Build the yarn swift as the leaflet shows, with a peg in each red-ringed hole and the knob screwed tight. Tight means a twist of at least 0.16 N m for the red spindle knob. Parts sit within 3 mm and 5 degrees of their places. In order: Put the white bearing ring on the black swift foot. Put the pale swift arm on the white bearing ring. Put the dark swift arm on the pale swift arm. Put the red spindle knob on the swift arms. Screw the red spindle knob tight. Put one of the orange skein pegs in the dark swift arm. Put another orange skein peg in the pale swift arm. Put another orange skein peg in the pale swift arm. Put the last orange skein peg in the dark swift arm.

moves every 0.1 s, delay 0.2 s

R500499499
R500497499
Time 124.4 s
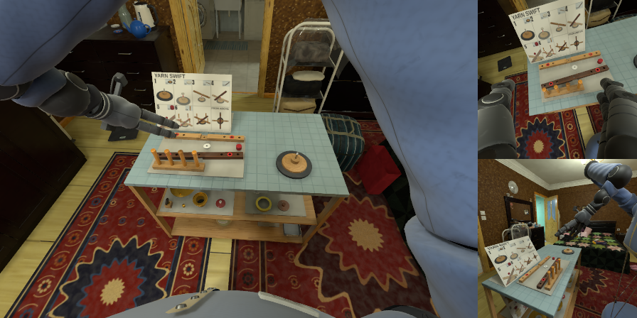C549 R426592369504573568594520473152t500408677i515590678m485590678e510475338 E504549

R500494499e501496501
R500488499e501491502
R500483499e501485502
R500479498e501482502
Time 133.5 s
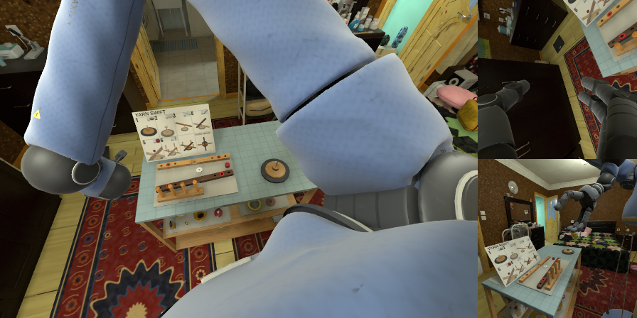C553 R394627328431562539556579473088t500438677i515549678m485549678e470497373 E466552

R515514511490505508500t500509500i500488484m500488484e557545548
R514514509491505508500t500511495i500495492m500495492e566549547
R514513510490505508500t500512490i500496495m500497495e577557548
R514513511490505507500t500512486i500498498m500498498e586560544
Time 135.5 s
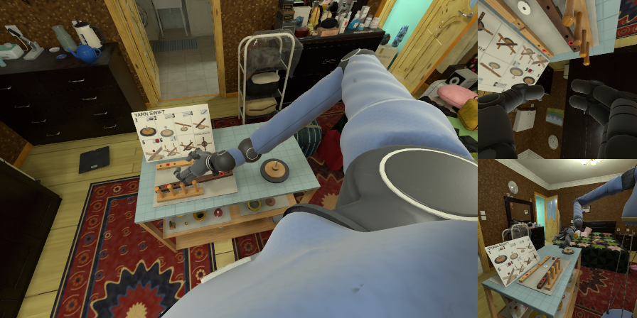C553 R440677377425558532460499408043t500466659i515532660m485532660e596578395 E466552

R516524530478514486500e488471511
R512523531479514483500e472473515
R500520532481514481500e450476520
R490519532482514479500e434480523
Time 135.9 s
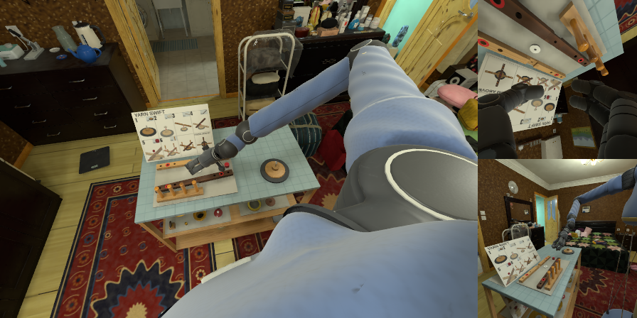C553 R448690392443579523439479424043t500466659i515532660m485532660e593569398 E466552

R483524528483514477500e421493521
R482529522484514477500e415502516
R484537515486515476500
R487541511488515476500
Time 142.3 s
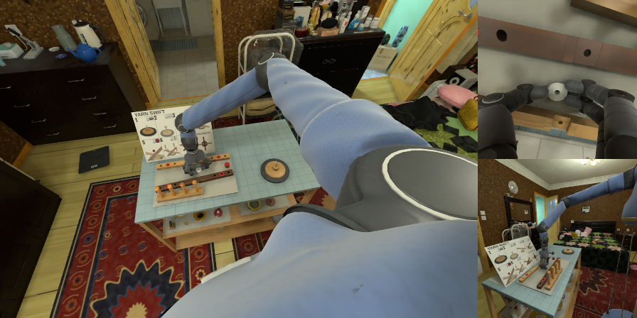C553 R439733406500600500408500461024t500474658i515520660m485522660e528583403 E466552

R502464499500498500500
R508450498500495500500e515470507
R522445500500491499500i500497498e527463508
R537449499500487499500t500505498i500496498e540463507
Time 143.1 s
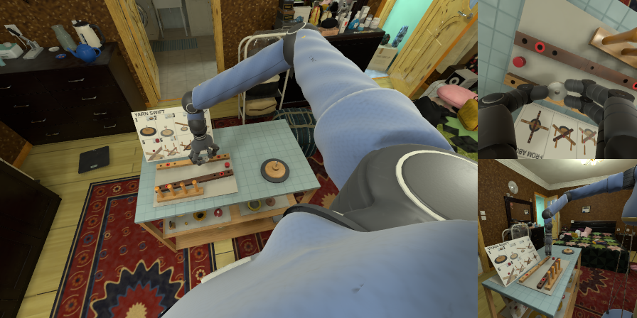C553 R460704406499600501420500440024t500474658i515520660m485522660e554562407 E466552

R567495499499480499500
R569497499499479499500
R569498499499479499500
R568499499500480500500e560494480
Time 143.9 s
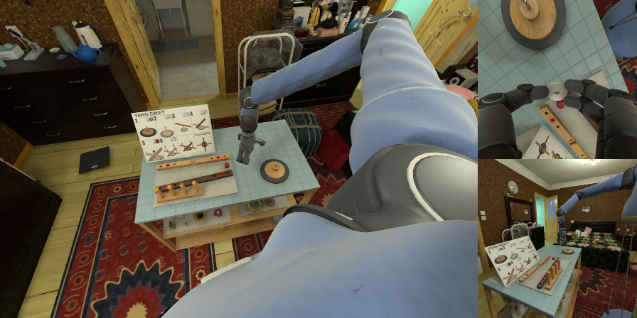C553 R516701407500600500465500406024t500474658i515520660m485522660e604552394 E466552

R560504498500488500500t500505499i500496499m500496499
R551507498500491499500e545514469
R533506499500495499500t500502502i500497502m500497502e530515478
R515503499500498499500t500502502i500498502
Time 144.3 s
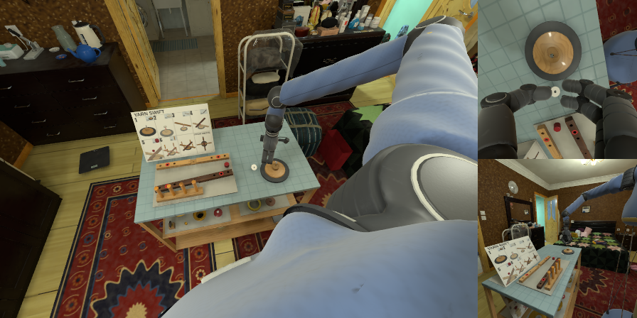C553 R540702407499600500483500401011t500481656i515515658m485515658e626555381 E466552

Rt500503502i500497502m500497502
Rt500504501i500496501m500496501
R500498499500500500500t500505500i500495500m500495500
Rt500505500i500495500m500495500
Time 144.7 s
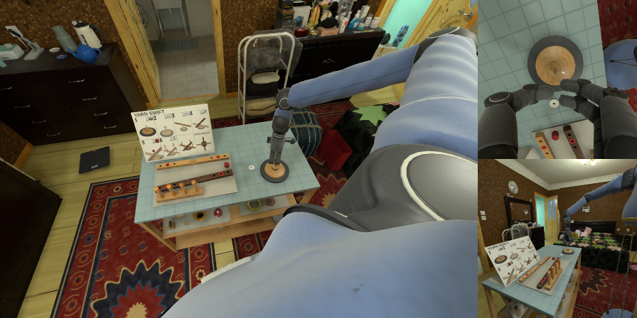C553 R544704407500600500485500401004t500485659i515511660m485512661e630557378 E466552

R499496499t500493500i500509500m500509500
R493490499t500484501i500519500m500519500
R482485501t500479501i500523500m500522500
R466487504t500485500
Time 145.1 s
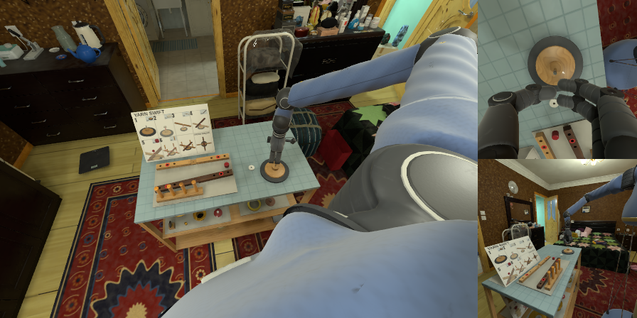C553 R542702407500600500485500401021t500477659i515520660m485521660e629557378 E466552

R453495507
R447508508
R453522506e450509529
R466536504
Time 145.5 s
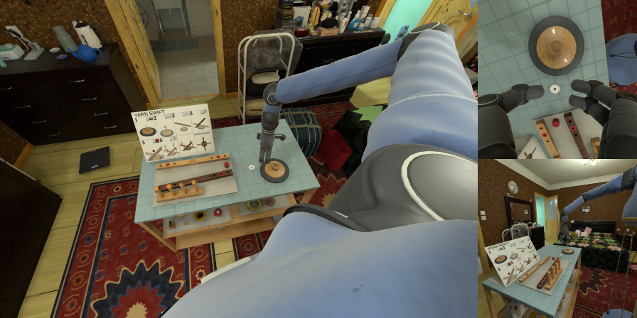C553 R526701410500600499485499401043t500466659i515532660m485531661e616558388 E466552

R480543502501500500500
R492543499t500501500
R497534498
R500523498
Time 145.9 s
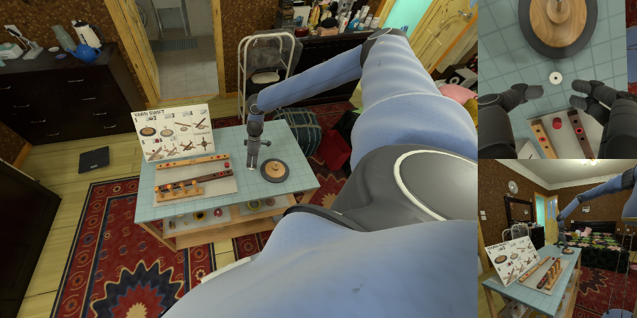C553 R516718411501600499485499401044t500466659i515532660m485532661e600565395 E466552

R500513499
R501507499
R500503499
hold
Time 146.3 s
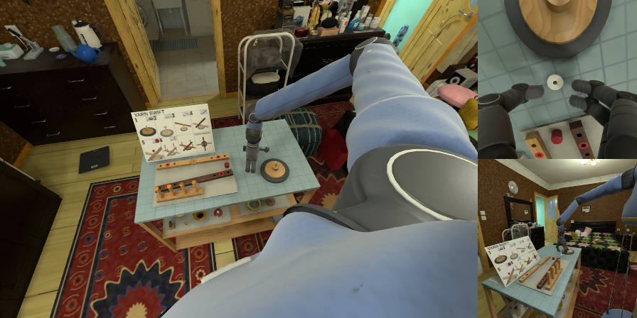C553 R516726411501600500485500401043t500467659i515532660m485532661e598569396 E466552

R500499499
hold
R500499499
hold
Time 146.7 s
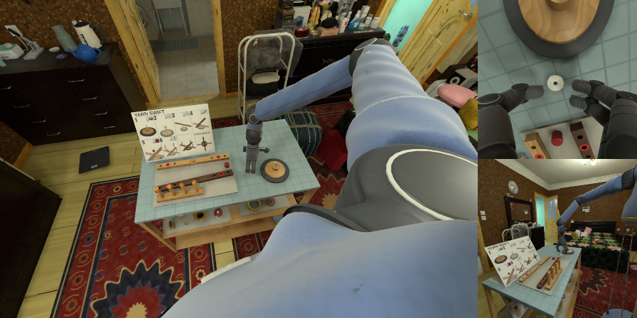C553 R516726411500600500485500401043t500467659i515532660m485532661e598570396 E466552

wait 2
R500499499
R500501499e498500501
R500503499e497502501
R500504500e497503501
R500504500e499504500
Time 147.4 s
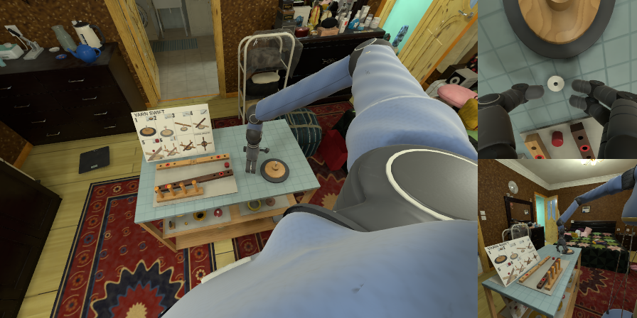C553 R516727411500600500485500401043t500467659i515532660m485532661e597570396 E466552

R500505499e499504500
R500504499e499503500
R500504500e499503500
R500504500e499503500
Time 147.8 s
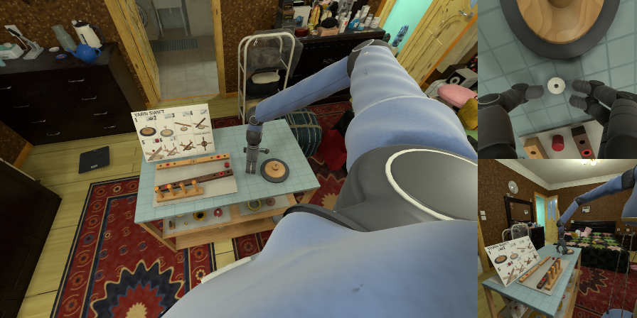C553 R516730412500600500485500401043t500467659i515532660m485532661e596571396 E466552

R500505499e496504501
R500505499
R500504499
R500504499
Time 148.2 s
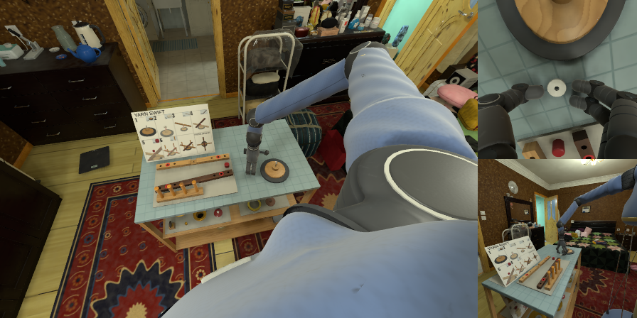C553 R516732412500600500485500401043t500467659i515532660m485532661e595572396 E466552

R500504499
R500504498
R500504498
R500498499m500501500
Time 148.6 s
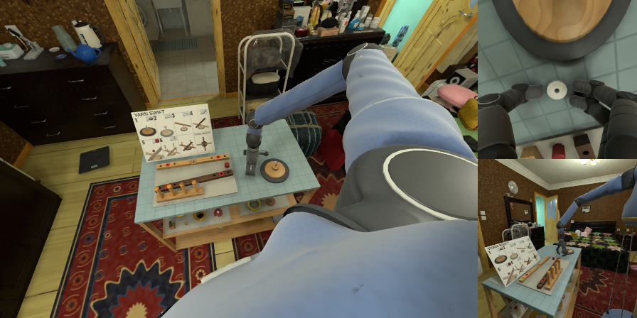C553 R516735412500600500485500401043t500467659i515532660m485532660e594574396 E466552

hold
hold
R499499499
hold
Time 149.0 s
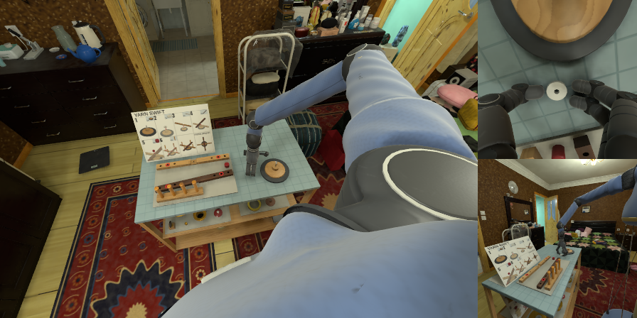C553 R516735412500600500485500401043t500467659i515532660m485532660e595574396 E466552

hold
Rt500503500i500497500m500498500
Rt500506500i500495500m500495500
hold
Rt500504500i500495500m500495500
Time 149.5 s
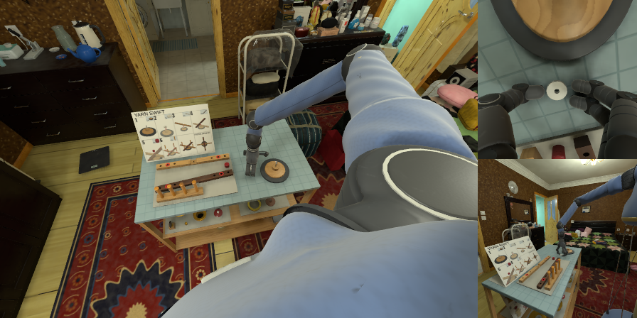C553 R516735412500600500485500401039t500469659i515530660m485531660e594574396 E466552

Rt500503500i500495500m500495500
Ri500495500m500495500
Rt500502500i500495500m500495500
Rt500503500i500495500m500495500
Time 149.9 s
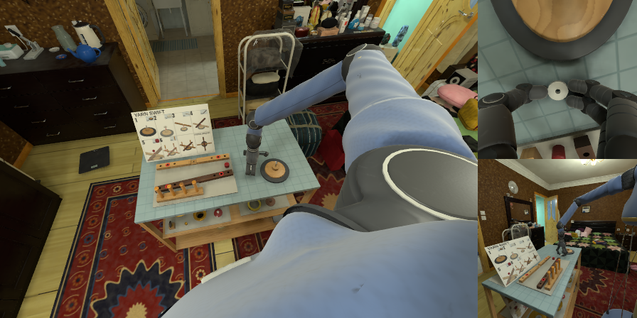C553 R516735412500600500485500401028t500473659i515525660m485525660e594574396 E466552

Rt500498500i500500499m500495500
Ri500501499m500495500
Rt500501499i500498499m500500499
Rt500505498i500496499m500499499
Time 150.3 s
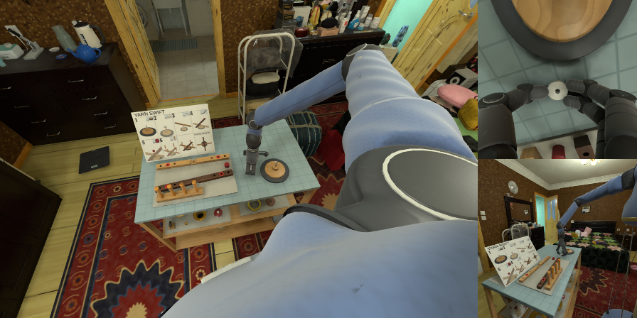C553 R516735412500600500485500401027t500472659i515523660m485519660e594574396 E466552

Rt500506498
Rt500504499
hold
Ri500496499m500498499
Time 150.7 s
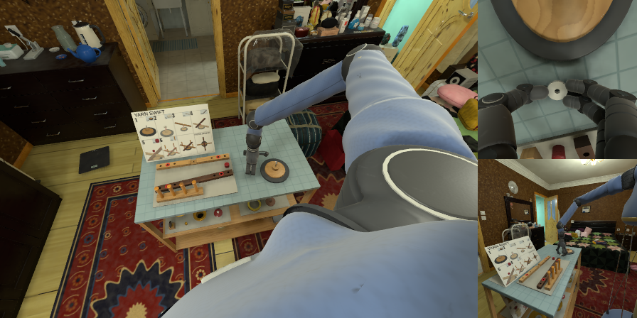C553 R516735412500600500485500401025t500474659i515522660m485520660e594574396 E466552

Rt500504498
R500498499t500505498i500495499m500497499
R500489498
R500477498
R501459499i500494497m500496498
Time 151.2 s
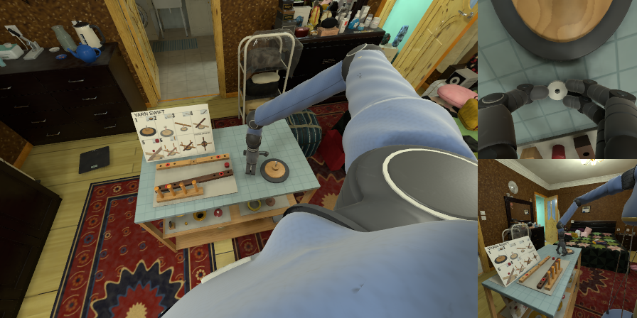C553 R516734412500600500485500401024t500474658i515522660m485521660e595573396 E466552

R503446498t500505498e522474494
R512440496500500500500t500506498i500493497m500495498e531471489
R522440494e540472483
R538455491e547480476
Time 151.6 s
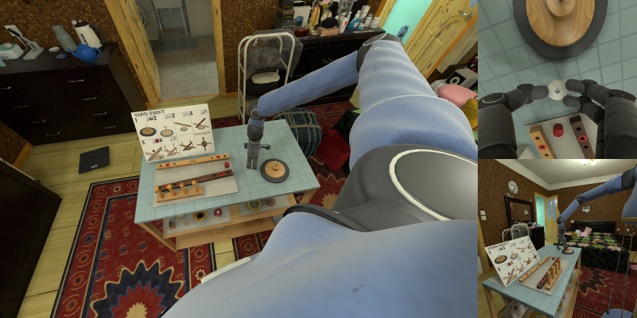C553 R519714411500600501485501401024t500474659i515522660m485520660e605563393 E466552

R552474490e553489469
R555493489e548496469
R547506490500499500500e535502474
R529513493e517504486
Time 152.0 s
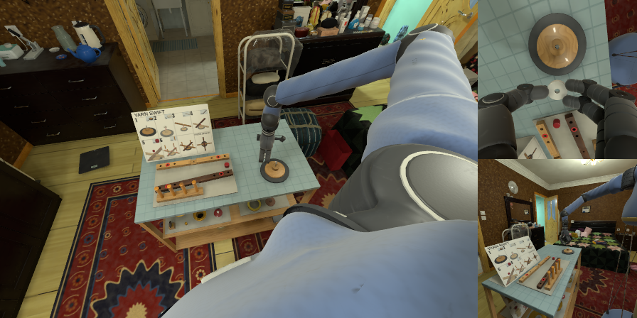C553 R537702409499600501485501401024t500474659i515522660m485520660e625557382 E466552

R513515496
R501510499
R499506499
hold
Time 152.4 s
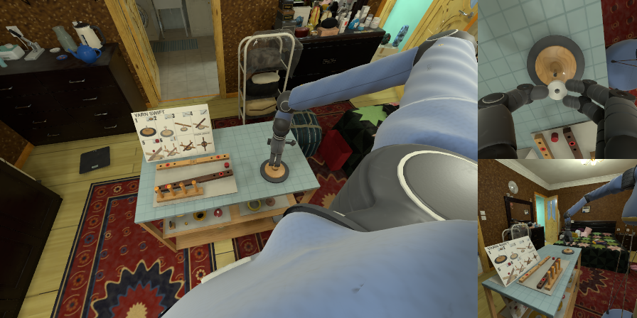C553 R545708407499600501486501401024t500474659i515522660m485520660e629559378 E466552

hold
R501499499
R500499499
hold
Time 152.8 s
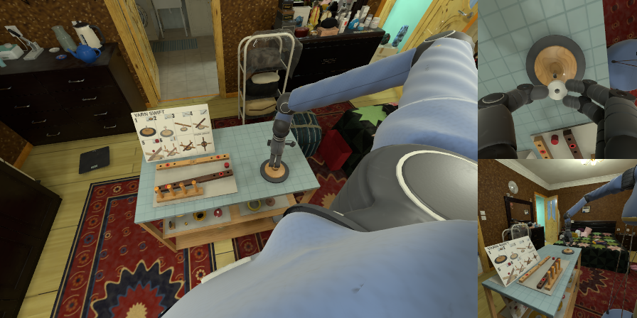C553 R545709407499600501486501401024t500474659i515522660m485520660e630559378 E466552

hold
hold
hold
R504499499
R508500500499500499500
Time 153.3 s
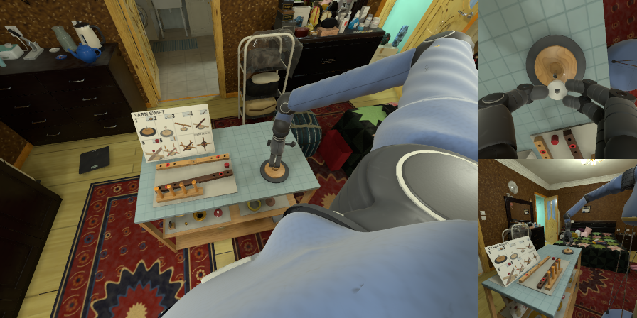C553 R545709407499600501486501401024t500474659i515522660m485520660e630559378 E466552

R510501500
R509502500499500499500
R507503499
R504503499
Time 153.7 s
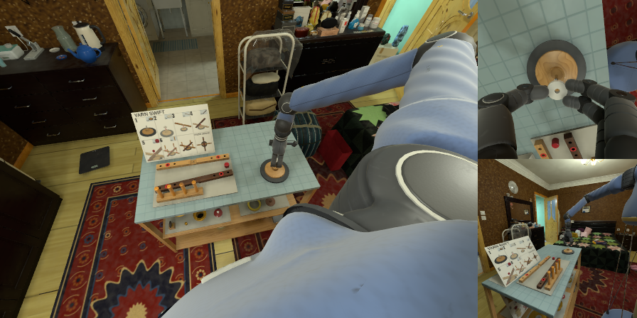C553 R548710408500600499486500401024t500474659i515522660m485520660e631559377 E466552

R501502499i500493496
R500500499
hold
hold
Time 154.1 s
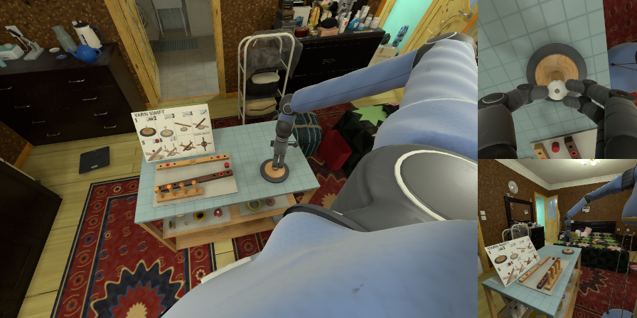C553 R549711408501600499486499401024t500474659i515522660m485520660e631560377 E466552

R500499499t500507497i500494498
R500501499
R500503499
R500503498
R500503498t500505498i500495498m500497498
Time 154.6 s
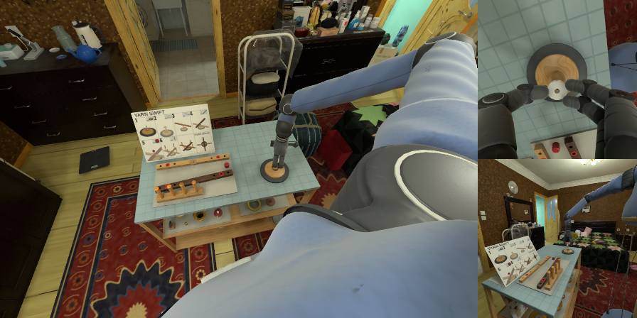C553 R550712408501600499486499401024t500474659i515522661m485520660e630560378 E466552

R499504499
R499504499
R500504499
R500504498
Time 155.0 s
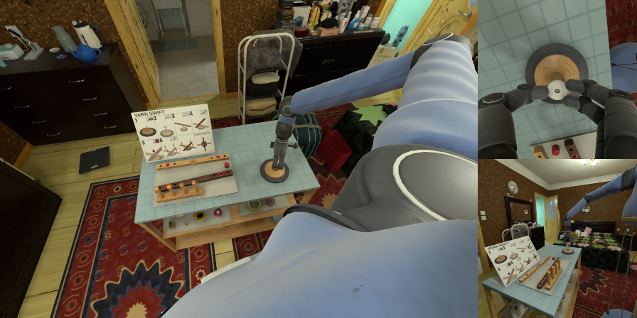C553 R549714408501600499486499401024t500474659i515522661m485520660e629561378 E466552

R500504498
R500504498
R500504499501500499500
R500504499
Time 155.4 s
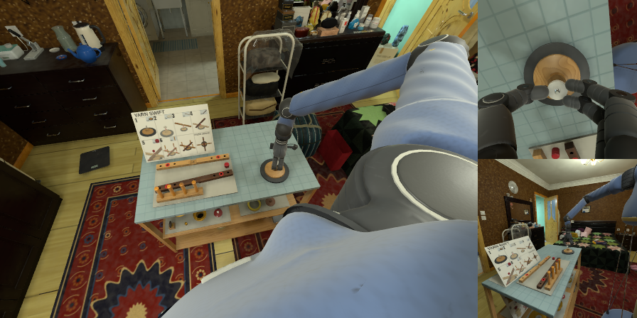C553 R550716408501600499486499401024t500474659i515522661m485520660e629562379 E466552

R500503499
R500504499
R500504499
R500504499
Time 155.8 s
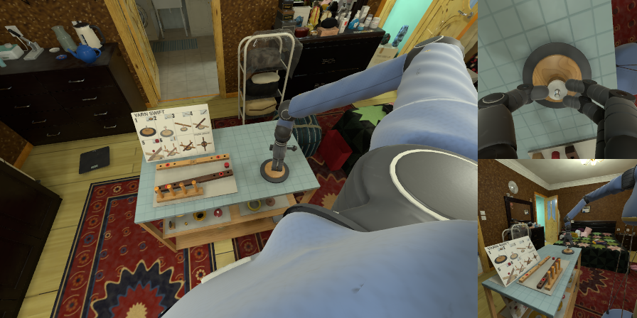C553 R550719408502600500486500401024t500474659i515522661m485520660e627563380 E466552

R499503499
R499504498
R500504498
R500503498
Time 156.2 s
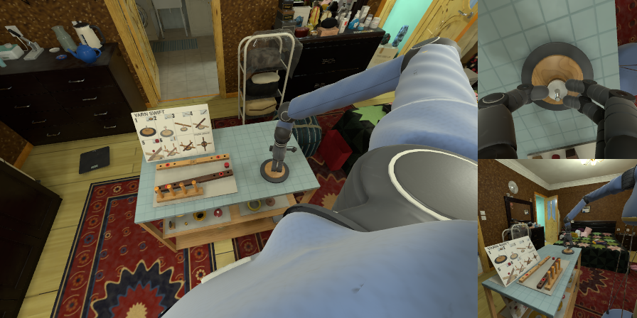C553 R550721408502600500486500401024t500474659i515522661m485520660e626564380 E466552

hold
hold
Rm500497499
Rt500498506i500500503m500504506
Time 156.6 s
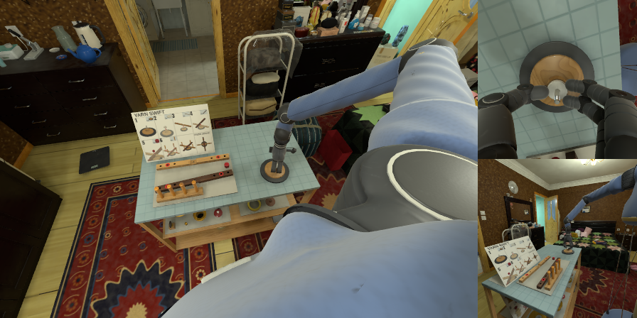C553 R550722408502600500486500401024t500474659i515522660m485520660e626564381 E466552

Rt500476518i500526518m500527518
R500499499t500453520i500553520m500554520
Rt500441515i500565513m500567514
Rt500455501
Rt500476497i500522497
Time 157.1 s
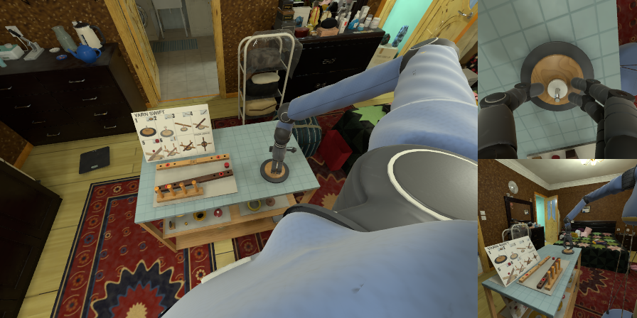C553 R550722408502600500486500401089t500444679i515556680m485555680e626564381 E466552

Rt500489498i500508498m500508498
Rt500496499m500503499
R500496499t500505500i500496500m500497500
R500487499t500512500i500488500m500488500
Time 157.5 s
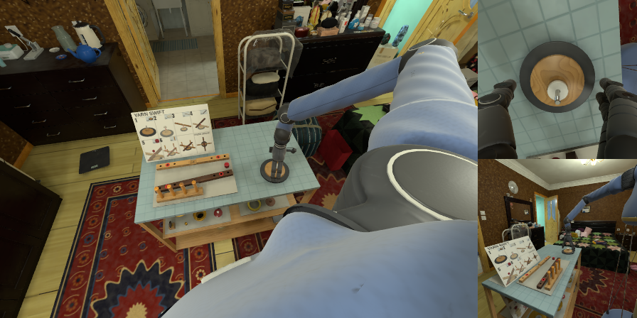C553 R550723408502600500486500401152t500409677i515590678m485590678e626564381 E466552

R498477499500500501500t500511500i500488500
R490469499502500504500t500510499i500489499m500490499
R481466500505499508500t500507499i500489499m500490499
R469473500508498513500t500506500i500489500m500489500
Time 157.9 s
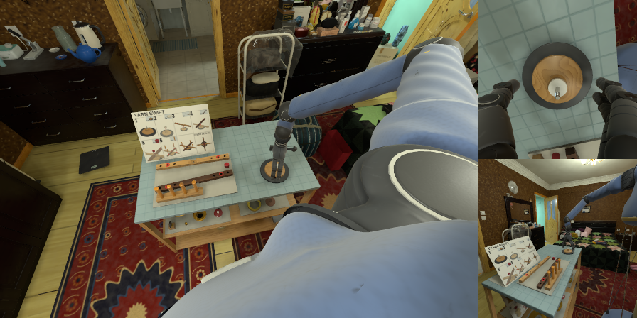C553 R549717408500600500486500401136t500420677i515578678m485579679e630562377 E466552

R461484501511498517500t500505500i500488500m500488500
R459493501512498519500t500506500i500487500m500488500
R460496501513497520500t500507500i500488500m500488500
R463497501514497521500t500508500i500488500m500488500
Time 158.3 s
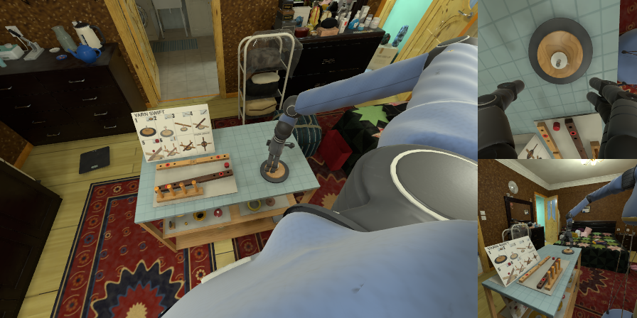C553 R535707409482598512487510401115t500428677i515565678m485566678e638561371 E466552

R463498500514497521500t500508500i500488500m500488500
R463498501515497521500t500509500i500488500m500488500
R461499501515497521500t500509500i500488500m500488500e494513504
R459500501515498520500t500510500i500488500m500488500
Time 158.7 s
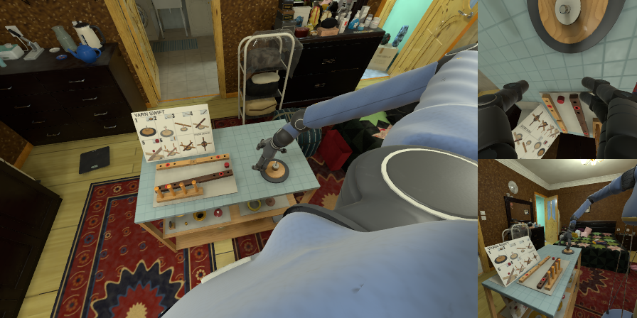C553 R519706410456586527487524404092t500437677i515551678m485552678e641564368 E466552

R455501502515497519500t500510500i500488500m500488500
R454502502513497515500t500510500i500495500m500495500
R451501502511497511500t500512500i500495500m500495500
R450499502508498505500t500512500m500496500e464523523
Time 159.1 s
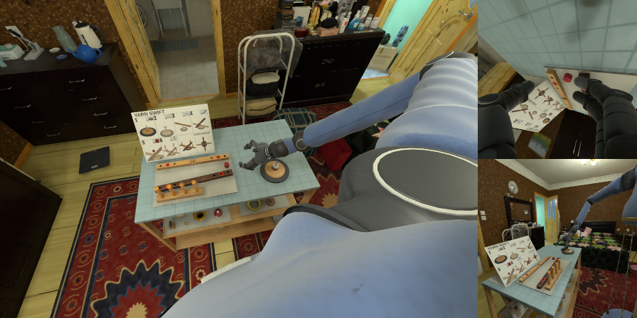C553 R501706412436565540483538409066t500449677i515537678m485538678e633572374 E466552

R449499502505498501500t500512500e462517524
R448498503503497497500t500502499i500497499m500496499e460512524
R449499503501497494500t500503500i500499500m500499500e461507523
R449498503497497489500t500503500i500498500m500498500e457499525
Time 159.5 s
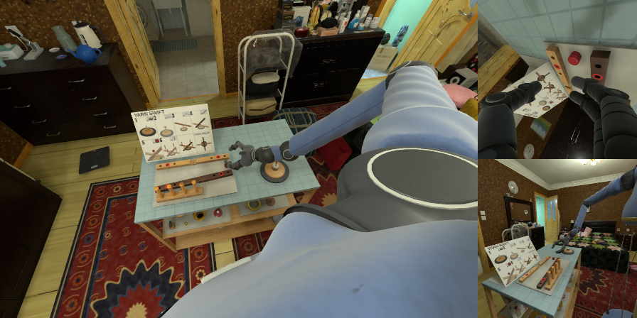C553 R478706413431558543485546413048t500463677i515534678m485533678e618579383 E466552

R450497503494497484500t500508499i500496500m500496500e449489529
R453495503492497481500t500501500i500499500m500499500e443482531
R458496503490498480500t500499500i500502500m500502500e434479531
R460496505489498479500t500498500m500503500
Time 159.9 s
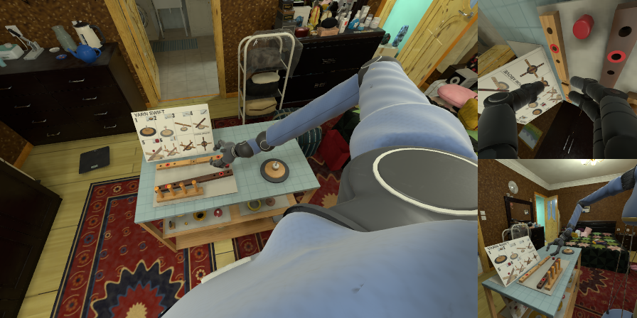C553 R460706414439570537495543410042t500467676i515531678m485531678e598577394 E466552

R461496505489498478500e420485525
R460498505488498477500e417498519
R459499504488498477500e415511512
R458501504488498478500e415523505
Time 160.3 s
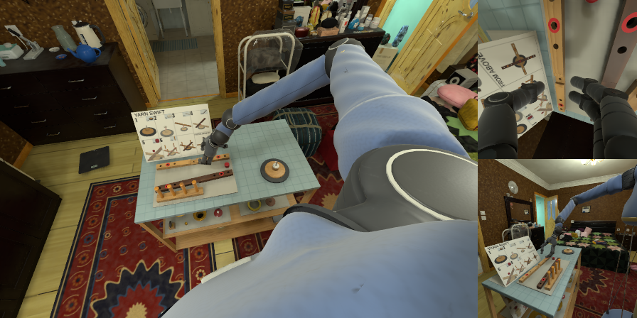C553 R444706416460588524509530405046t500465676i515534678m485533678e569572404 E466552

R458503503489498479500e414530498
R461509501489499481500e413529493
R465516501491499484500e414521489
R474519500494499488500e430515488
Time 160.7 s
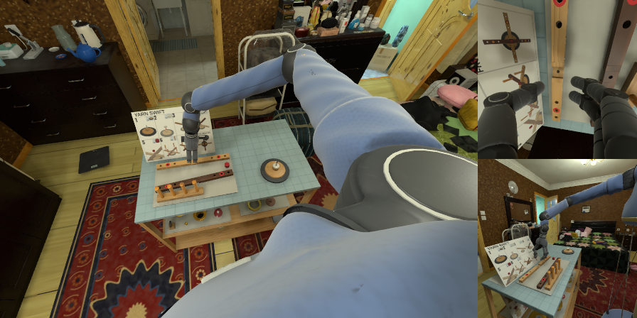C553 R428708417486599508518510402046t500465676i515534678m485534678e536581404 E466552

R487517499
R498512498
R502507499500500499500
R501503499
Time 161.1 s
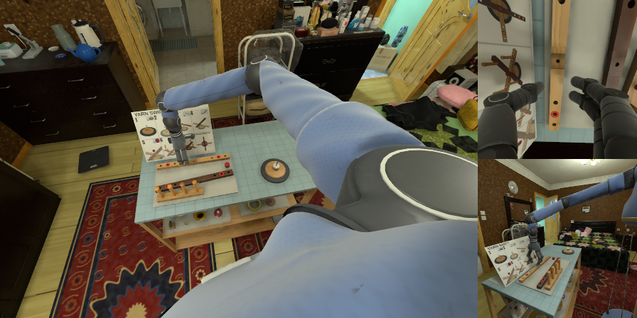C553 R420716418499600500520500402046t500465676i515534678m485534678e520586401 E466552

R499501499
hold
hold
hold
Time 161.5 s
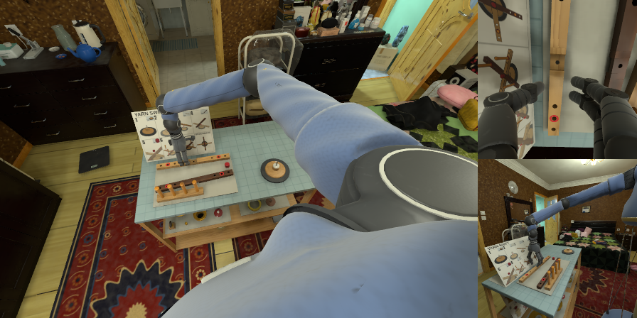C553 R420718418500600499520499402046t500465676i515534678m485534678e517587400 E466552

hold
hold
R500503499t500502500i500498500m500498500
R500508500501500500500
